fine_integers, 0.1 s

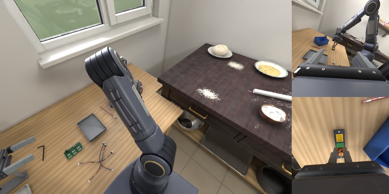R 359 -424 758, 0 -6 -100, 99 -13 1, 19. L 471 66 956, -23 -97 -7, -91 18 37, 110. Camera 20 -63 1439, 39 -53 -75, -81 -59 0
35917,-42444,75778,23256,20470,-612,1903,47109,6648,95631,12854,-11001,7274,11000

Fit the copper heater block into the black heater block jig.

35838,-42437,74736,22858,20093,-491,45,47090,6663,95617,12851,-11008,7281,11000
